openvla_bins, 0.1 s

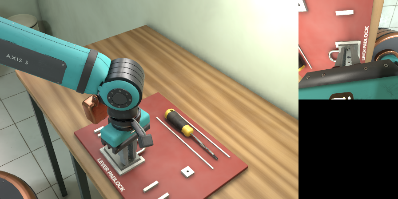R -52 140 765, 1 76 65, -69 47 -55, 15. Camera 641, 0 -76 -64

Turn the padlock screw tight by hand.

128 128 128 128 128 128 36
